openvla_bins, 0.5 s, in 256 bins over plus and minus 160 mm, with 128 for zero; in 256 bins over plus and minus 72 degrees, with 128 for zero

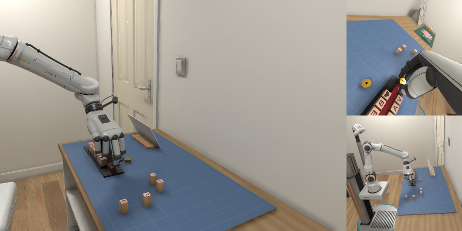R -230 171 983, -2 96 27, 68 21 -71, 17, tips 21 46 176, 34 84 178, 8 86 178, -15 61 79, -31 60 72. Base. Camera 489, 3 -97 -26

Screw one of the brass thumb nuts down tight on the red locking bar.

128 128 128 126 219 153 4 129 128 128 128 128 128 128 128 128 128 128 128 128 128 128 128 128 128
